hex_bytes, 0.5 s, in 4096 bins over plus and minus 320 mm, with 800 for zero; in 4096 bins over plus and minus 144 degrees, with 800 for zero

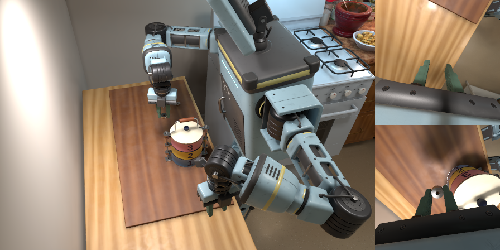R -94 898 1006, 0 100 0, 100 0 -6, 25. L 90 836 521, 1 100 0, 92 -1 39, 35. Base. Camera 1097, 0 69 72, 100 0 0

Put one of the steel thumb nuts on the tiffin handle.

6298737748017FE7B8DC5800800800800800800AF2800800800
